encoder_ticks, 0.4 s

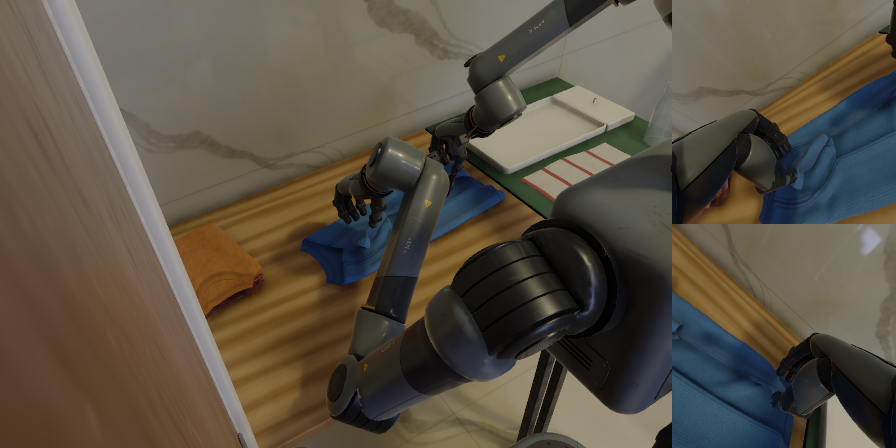R joints 121 48 -132 102 -111 32 -90, 578 -96 73, 4 0 -100, 100 8 4, 23, tips 16 27 123, 25 66 125, 6 66 124, -14 67 121. L joints 19 29 -32 126 7 -99 54, 526 142 83, 2 -1 -100, -99 -17 -2, 21, tips 17 -28 124, 25 -65 125, 6 -66 125, -14 -65 121. Torso joints 590. Base. Camera -167 512 766, 69 -30 -66, -48 -87 -10
3430,2591,544,3214,787,2409,1021,23,16,27,123,25,66,125,6,66,124,-14,67,121,2262,2379,1687,3482,2122,926,2658,21,17,-28,124,25,-65,125,6,-66,125,-14,-65,121,590,0,0,2048

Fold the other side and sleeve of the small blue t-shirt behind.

3430,2617,559,3207,859,2420,932,23,17,26,124,25,66,125,6,66,124,-15,67,120,2276,2378,1699,3486,2147,906,2640,21,18,-27,123,25,-66,124,6,-65,125,-15,-66,121,590,0,0,2048
